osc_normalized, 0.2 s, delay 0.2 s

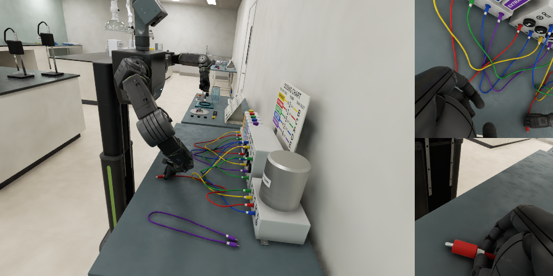R 201 -185 -1, -44 -10 -89, -22 98 0, 0, tips 15 31 91, 16 45 92, 5 37 58, -8 34 52, -17 34 47. L 327 246 366, -26 -91 -32, -43 -18 88, 11, tips 14 -23 91, 14 -56 92, 6 -37 62, -9 -33 55, -18 -33 50. Base. Camera 407 -1061 628, -2 91 -41, 99 6 9

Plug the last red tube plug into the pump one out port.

[0.000, 0.006, 0.050, 0.000, 0.000, 0.000, 1.00, 0.000, 0.000, 0.000, 0.000, 0.000, 0.000, 0.000, 0.000, 0.000, 0.000, -0.001, -0.008, -0.001, -0.001, -0.007, 0.000, 0.000, 0.000, 0.000, 0.000, 0.000, 0.71, 0.000, 0.000, 0.000, 0.000, 0.000, 0.000, 0.000, 0.000, 0.000, 0.000, 0.000, 0.000, 0.000, 0.000, 0.000, 0.000, 0.000, 0.000]
